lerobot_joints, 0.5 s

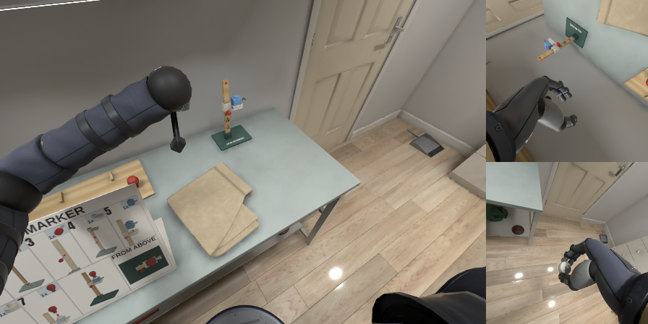R joints -40 41 87 95 -109 97 151, 150 -684 992, -10 10 -99, 95 -29 -13, 20, tips 15 30 124, 24 65 125, 6 65 124, -10 43 56, -22 41 51. L joints 76 20 -69 99 23 -97 -26, 639 111 1129, 58 73 -37, -58 69 43, 38, tips 15 -20 125, 24 -73 125, 6 -73 125, -10 -40 66, -22 -39 59. Torso joints 733. Base. Head -12 49. Camera 126 -17 1442, 65 -13 -75, -20 -98 0
{"right_j1.pos": -39.9, "right_j2.pos": 40.8, "right_j3.pos": 86.5, "right_j4.pos": 94.8, "right_j5.pos": -108.8, "right_j6.pos": 97.2, "right_j7.pos": 150.9, "right_grip.pos": 21, "right_thumb_x.pos": 14.8, "right_thumb_y.pos": 29.9, "right_thumb_z.pos": 124.0, "right_index_x.pos": 23.5, "right_index_y.pos": 64.7, "right_index_z.pos": 124.5, "right_middle_x.pos": 6.1, "right_middle_y.pos": 65.1, "right_middle_z.pos": 124.4, "right_ring_x.pos": -10.1, "right_ring_y.pos": 43.3, "right_ring_z.pos": 55.6, "right_little_x.pos": -21.8, "right_little_y.pos": 41.4, "right_little_z.pos": 50.8, "left_j1.pos": 76.3, "left_j2.pos": 20.4, "left_j3.pos": -68.5, "left_j4.pos": 99.5, "left_j5.pos": 22.7, "left_j6.pos": -97.1, "left_j7.pos": -25.7, "left_grip.pos": 40, "left_thumb_x.pos": 14.5, "left_thumb_y.pos": -20.1, "left_thumb_z.pos": 124.5, "left_index_x.pos": 24.1, "left_index_y.pos": -73.4, "left_index_z.pos": 125.5, "left_middle_x.pos": 6.0, "left_middle_y.pos": -73.1, "left_middle_z.pos": 125.2, "left_ring_x.pos": -9.6, "left_ring_y.pos": -40.0, "left_ring_z.pos": 65.7, "left_little_x.pos": -21.6, "left_little_y.pos": -39.5, "left_little_z.pos": 59.4, "t1.pos": 732.7, "forward.pos": 0.0, "left.pos": 0.0, "turn_left.pos": 0.0, "pan.pos": -11.5, "tilt.pos": 48.6}

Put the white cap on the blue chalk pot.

{"right_j1.pos": -39.9, "right_j2.pos": 41.0, "right_j3.pos": 86.4, "right_j4.pos": 94.8, "right_j5.pos": -108.5, "right_j6.pos": 97.3, "right_j7.pos": 150.6, "right_grip.pos": 5, "right_thumb_x.pos": 18.4, "right_thumb_y.pos": 59.5, "right_thumb_z.pos": 112.6, "right_index_x.pos": 20.9, "right_index_y.pos": 47.2, "right_index_z.pos": 117.8, "right_middle_x.pos": 5.8, "right_middle_y.pos": 52.3, "right_middle_z.pos": 119.3, "right_ring_x.pos": -10.2, "right_ring_y.pos": 43.6, "right_ring_z.pos": 55.4, "right_little_x.pos": -21.4, "right_little_y.pos": 41.4, "right_little_z.pos": 50.8, "left_j1.pos": 76.2, "left_j2.pos": 20.6, "left_j3.pos": -68.5, "left_j4.pos": 99.7, "left_j5.pos": 22.7, "left_j6.pos": -97.1, "left_j7.pos": -25.7, "left_grip.pos": 40, "left_thumb_x.pos": 14.6, "left_thumb_y.pos": -19.6, "left_thumb_z.pos": 124.2, "left_index_x.pos": 24.3, "left_index_y.pos": -73.8, "left_index_z.pos": 125.6, "left_middle_x.pos": 5.9, "left_middle_y.pos": -73.5, "left_middle_z.pos": 125.3, "left_ring_x.pos": -9.7, "left_ring_y.pos": -40.7, "left_ring_z.pos": 64.9, "left_little_x.pos": -21.4, "left_little_y.pos": -39.5, "left_little_z.pos": 59.5, "t1.pos": 732.7, "forward.pos": 18.3, "left.pos": 2.5, "turn_left.pos": 16.2, "pan.pos": -11.5, "tilt.pos": 48.6}
